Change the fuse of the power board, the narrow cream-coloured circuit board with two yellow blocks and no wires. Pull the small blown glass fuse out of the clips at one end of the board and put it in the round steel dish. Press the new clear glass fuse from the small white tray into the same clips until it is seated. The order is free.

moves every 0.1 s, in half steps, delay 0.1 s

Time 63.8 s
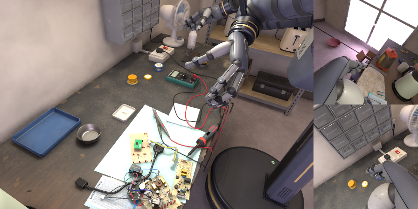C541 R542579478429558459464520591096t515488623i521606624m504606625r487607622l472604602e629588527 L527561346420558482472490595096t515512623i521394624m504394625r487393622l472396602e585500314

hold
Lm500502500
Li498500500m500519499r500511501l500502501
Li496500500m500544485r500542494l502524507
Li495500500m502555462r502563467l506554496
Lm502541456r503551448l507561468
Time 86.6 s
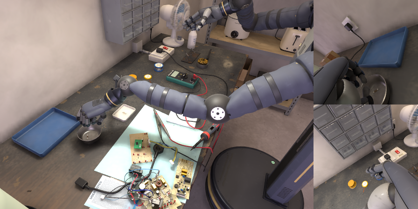C541 R542579478429558459464520591096t515488623i521606624m504606625r487607622l472604602e629588527 L444642386476596485591528530001t518465606i518441608m506457572r490460564l479461557e553603369

L566502574525454505500i500499500m500499502r500500502l500500502e527524546
L564506570522456497500m500499501
L562510568520456483500
L557512568517458474500
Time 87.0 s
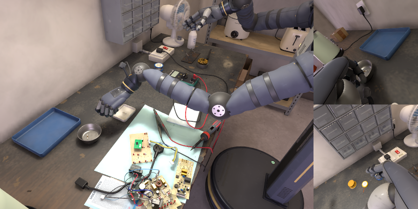C541 R542579478429558459464520591096t515488623i521606624m504606625r487607622l472604602e629588527 L459643402479598495575519563004t518467606i518439608m506457574r491460566l479461560e559609380

L553514567516460470500
L545522555514466472500
L531534536508478480500
L516538518505488490500
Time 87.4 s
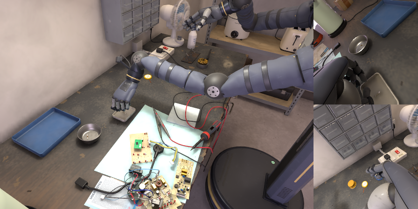C541 R542579478429558459464521591096t515488623i521606624m504606625r487607622l472604602e629588527 L471649416501600503555497583004t518467606i518439608m506456574r490460566l479461560e556598397

L506532506
L501520502
hold
L500500500500500500500
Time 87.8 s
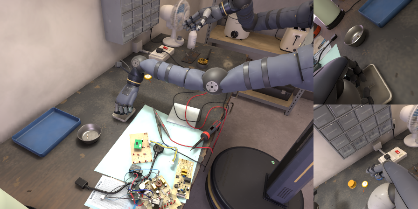C541 R542579478429558459464521591096t515488623i521606624m504606625r487607622l472604602e629588527 L471654417502600505553495584004t518467606i518439608m506456574r490460566l479461560e556596398

hold
hold
L500508500
L500514500
L500514500499498498500
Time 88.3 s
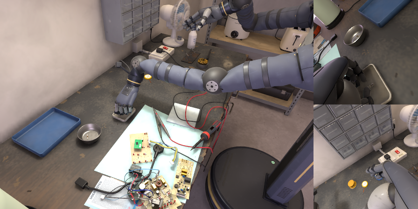C541 R542579478429558459464520591096t515488623i521606624m504606625r487607622l472604602e629588527 L472655417502600505553495585004t518467606i518439608m506456574r490460566l479461560e555596398

L500510500
L500508500
L500510500
hold
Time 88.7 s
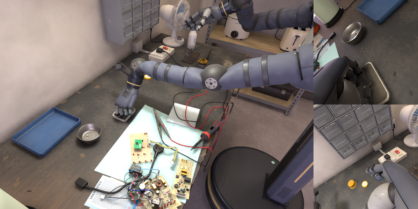C541 R542579478429558459464521591096t515488623i521606624m504606625r487607622l472604602e629588527 L472657417503600504552495585004t518467606i518439608m506456574r490460566l479461560e554594399

hold
hold
hold
L501500502
hold
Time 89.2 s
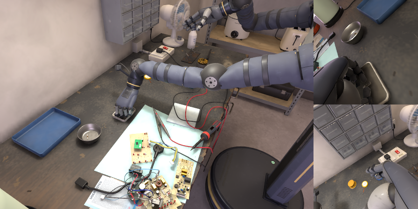C541 R542579478429558459464520591096t515488623i521606624m504606625r487607622l472604602e629588527 L471657417503600504552495585004t518467606i518439608m506456574r490460566l479461560e554593399

hold
hold
Lt500495500i501505500
hold
hold
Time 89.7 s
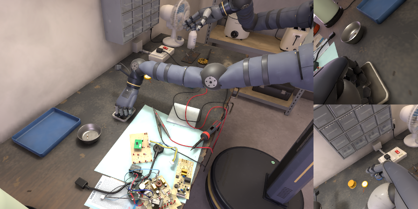C541 R542579478429558459464520591096t515488623i521606624m504606625r487607622l472604602e629588527 L471657417503600504552495585001t518465606i519441608m506456574r490460566l479461560e554593399

Li500505500
hold
Lt500499500i500505500
Lt500501499i500501499
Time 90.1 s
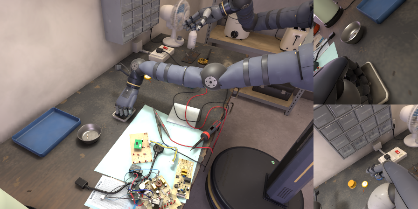C541 R542579478429558459464520591096t515488623i521606624m504606625r487607622l472604602e629588527 L471657417503600504552495585000t518462607i519446608m506456574r490460566l479461560e554593399

Lt500498498i500502498m500500498r500500498l500500498
Lm500500497r500500497
Lt500496498i500504498m500500497l501500497
Lm500500497r500500497
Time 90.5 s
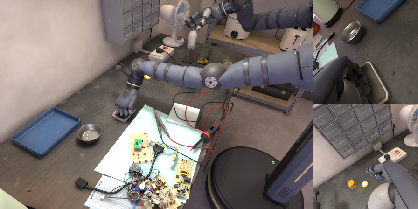C541 R542579478429558459464521591096t515488623i521606624m504606625r487607622l472604602e629588527 L471658417503600504552495585000t518463606i519447607m506456572r491460564l479461558e554593399

Li501504499m500500497r500500497l501499497
Lm500500497
L500496500m500500497r500500497l500500498
L502492499m500500497l500500498
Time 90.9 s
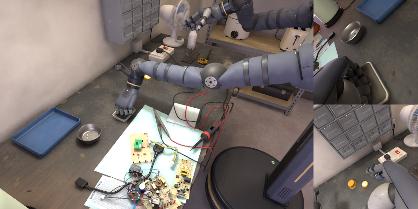C541 R542579478429558459464520591096t515488623i521606624m504606625r487607622l472604602e629588527 L471657417503600504552495585000t518463606i519447608m506456569r491460561l479460555e554593399

L502488499
L500486500m500499498r499499498
L499484498m500499498l500499499
L500482500
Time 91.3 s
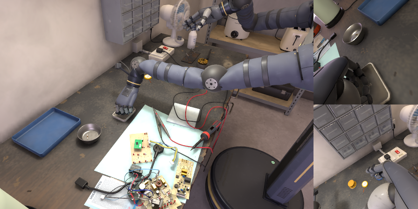C541 R542579478429558459464520591096t515488623i521606624m504606625r487607622l472604602e629588527 L471655417503600504552495585000t517463606i519447608m506456565r490460559l479460553e555594398

L500488500
L500494500r500498499
hold
hold
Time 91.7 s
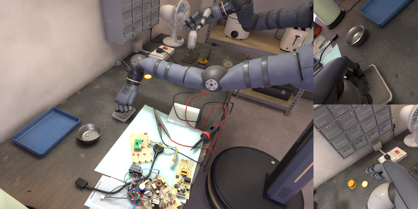C541 R542579478429558459464521591096t515488623i521606624m504606625r487607622l472604602e629588527 L471652417503600504552495585000t517463606i519447608m506455564r490458558l479459552e555595398

L506484494
L513466488499498503500
L526460475501496508500
L537456465500494513500
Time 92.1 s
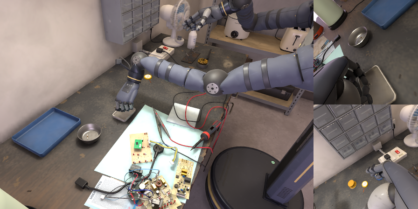C541 R542579478429558459464521591096t515488623i521606624m504606625r487607622l472604602e629588527 L473647415501600504552496586000t517463606i519447608m506455564r490458557l479459552e559603395

L548464453500492519500
L558478446502492527500
L567490439502490533500
L573492433503488537500e588578426
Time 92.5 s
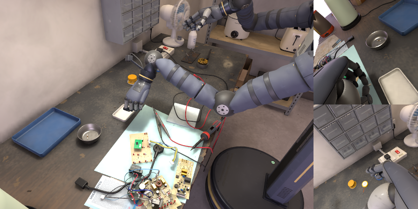C541 R542579478429558459464521591096t515488623i521606624m504606625r487607622l472604602e629588527 L482641406487599505548502588000t517463606i519447608m506455564r490458557l479459552e569616387

L578492429505488541500
L579492426502488539500
L577496425500488532500
L573502426496488508500t501497499i500504497e566520443
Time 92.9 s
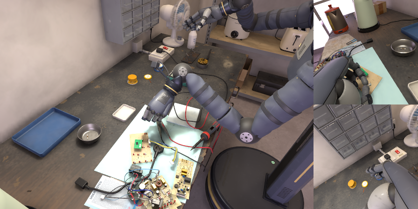C541 R542579478429558459464521591096t515488623i521606624m504606625r487607622l472604602e629588527 L500638388455589505536513592000t517462606i519447608m506455564r490458557l479459552e595633367

L569506427493488483500e535508459
L565510429491488471500e524504471
L565512429490486470500e521502472
L568512430490486470500e522500470
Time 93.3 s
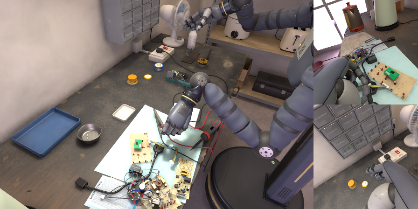C541 R542579478429558459464521591096t515488623i521606624m504606625r487607622l472604602e629588527 L516640372465594497530514594000t518463606i519448608m507455564r490458557l479459552e602635358

L565512433490488470500e527502481
L554516441491490473500e533506504
L542524455493492479500e535508516
L525536473496494487500e531506511
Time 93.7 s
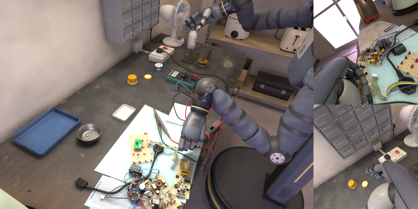C541 R542579478429558459464520591096t515488623i521606624m504606625r487607622l472604602e629588527 L530643358485598489525515596000t518463606i519448608m507455564r490458557l479459552e610636358

L511542488
L504540494
L502530499
L500516500
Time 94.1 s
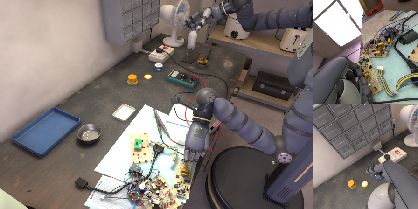C541 R542579478429558459464520591096t515488623i521606624m504606625r487607622l472604602e629588527 L533651355490599487524515596000t518463606i519448608m507455564r490458557l479459552e614636358

hold
hold
hold
L501502502500504500500
L501506502500508500500
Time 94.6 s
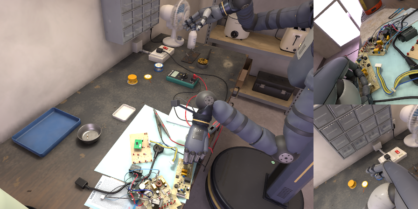C541 R542579478429558459464520591096t515488623i521606624m504606625r487607622l472604602e629588527 L533653355489599487523515596000t518463606i519448608m507455564r490458557l479459552e615636358

L501508502
L498508501500504500500
L498508501
L500508500
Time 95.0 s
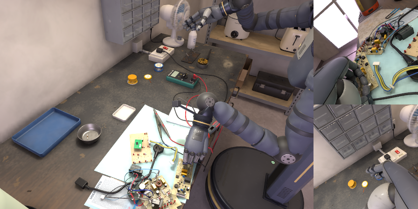C541 R542579478429558459464520591096t515488623i521606624m504606625r487607622l472604602e629588527 L533654356489599488528515595000t518463606i519448608m507455564r490458557l479459552e616636357

L500510500
L500508500
L500504500
hold
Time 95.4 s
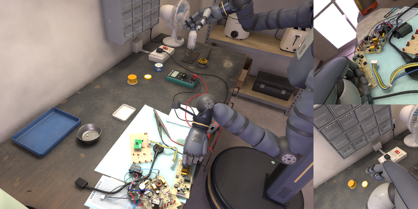C541 R542579478429558459464520591096t515488623i521606624m504606625r487607622l472604602e629588527 L532656356489599488528515595000t518463606i519448608m507455564r490458557l479459552e617636357

hold
L500502500t500499500i500502499
Lt500500501i500501500
Lt500502500i500498500
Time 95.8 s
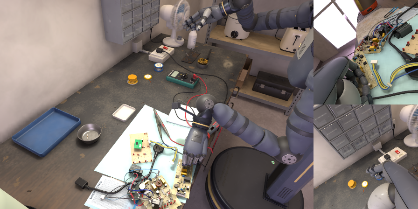C541 R542579478429558459464520591096t515488623i521606624m504606625r487607622l472604602e629588527 L532656356489599488528515595000t518463606i519448608m507455564r490458557l479459552e617636357

Lt500503500i500497500
Lt500505501i499495500
Lt500505500i499496500
Lt500503500
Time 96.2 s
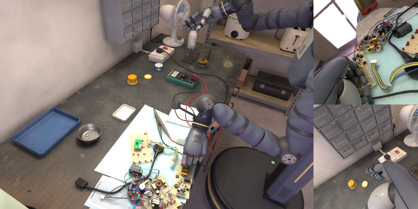C541 R542579478429558459464521591096t515488623i521606624m504606625r487607622l472604602e629588527 L532657356489599488528515595002t518466607i519444608m507455564r490458557l479459552e617636357

hold
hold
hold
hold
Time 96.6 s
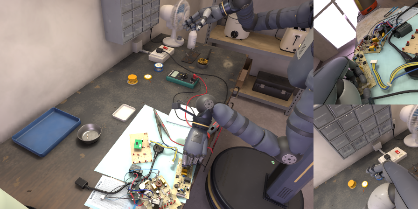C541 R542579478429558459464520591096t515488623i521606624m504606625r487607622l472604602e629588527 L532657356489599488528515595005t518468606i518442608m507455564r490458557l479459552e617636357

hold
L500496500
L502490499
L502486499
L502486499
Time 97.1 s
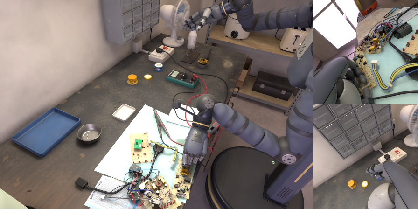C541 R542579478429558459464520591096t515488623i521606624m504606625r487607622l472604602e629588527 L532656356489599488528515595005t518468606i518442608m507455564r490458557l479459552e617636357

L500490500
L500496500t500499500i500497500m500501504r500502502l500501502
Lt500498500m500501507r500501504l501502503
Lm500501507l500501505
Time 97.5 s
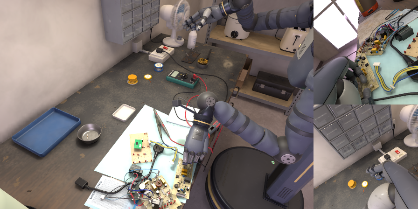C541 R542579478429558459464520591096t515488623i521606624m504606625r487607622l472604602e629588527 L533654356489599488528515595005t518468606i518441608m507456565r490458558l478459553e616636357

Lm500500505r500500502l500501504
L500500500502498499500t499495500i500505500m500500504r500501505l500500504
L500500500506496500500r500501505
L500502500506496500500
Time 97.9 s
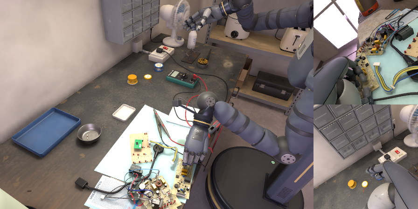C541 R542579478429558459464520591096t515488623i521606624m504606625r487607622l472604602e629588527 L533654356489599488527514595003t518466607i518440608m507457573r490459562l478461558e616636357

L499500498506498498500i500505500
L499500498504498499500i501505500
L500500500502498499500t501499500i501505500
Lt500497500
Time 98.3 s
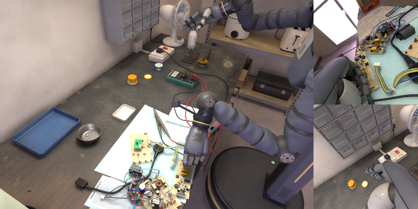C541 R542579478429558459464520591096t515488623i521606624m504606625r487607622l472604602e629588527 L533654356490599492525510596000t517462607i519447608m507457574r490460566l478461560e616636359

Lt500496500
Lt500495499
Lt500498498i500503498m500500499r500500499l500500499
Lt501498498m500500497r500500497l500500498
Ll501500497
